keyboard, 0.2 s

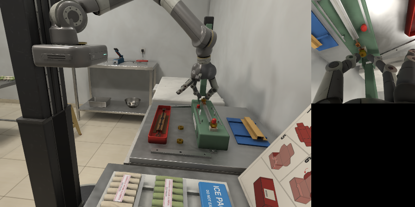R 247 255 925, 16 95 26, -85 0 52, 18, tips 0 -19 176, 30 123 159, 0 22 180, -30 123 159. Base. Camera 366, 1 32 95, 100 -3 0

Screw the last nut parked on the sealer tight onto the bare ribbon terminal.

> d1 f1 s1 q25 x5 middle 0 -2 0
